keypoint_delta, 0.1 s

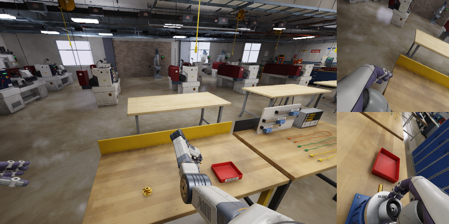R 159 634 649, 0 100 0, 100 0 -5, 46, tips 15 16 124, 24 77 125, 6 77 125, -10 40 67, -21 40 59. L -440 328 285, 61 58 53, 72 -14 -68, 96, tips 15 12 123, 21 -106 124, 4 -106 125, -13 -107 122, -28 -104 102. Base. Camera 1642, 0 40 92, 100 0 0

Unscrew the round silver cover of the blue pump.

R499500500506500499494500500t500505500i500495500m500495500r500500500l500500500 L500500500 B500500500
